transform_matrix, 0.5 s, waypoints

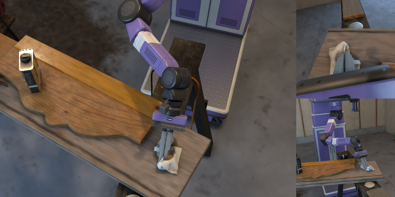R 1025 56 816, 74 7 -67, 10 -99 0, 3. Camera 1563 177 1959, -54 -17 -83, -30 95 0
matrix: 0.668 0.100 0.737 1.025 0.071 -0.995 0.071 0.056 0.740 0.004 -0.672 0.816; gripper: 0.003

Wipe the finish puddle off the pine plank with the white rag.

matrix: 0.672 0.103 0.733 1.014 0.071 -0.995 0.075 0.023 0.737 0.002 -0.676 0.813; gripper: 0.005
